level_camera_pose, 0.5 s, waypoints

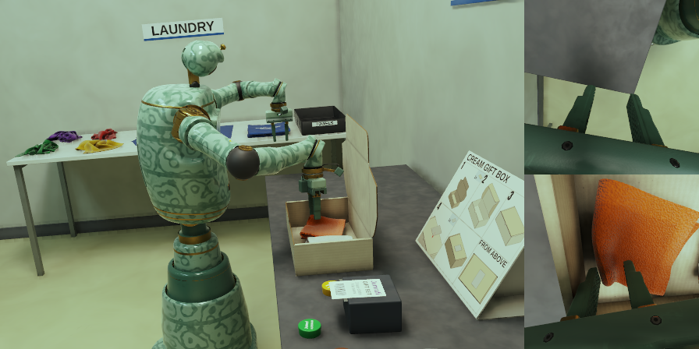R 123 582 1533, -1 99 -12, 24 -12 -96, 31. L 43 455 2142, 0 100 0, -100 0 -2, 41. Base. Camera 638, -2 27 96, 100 8 0
R531645633499599488524488404031 L511614785500600500400500498041 B500500500

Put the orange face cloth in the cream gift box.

R529629630500600494513494401048 L511614785500600499400500498041
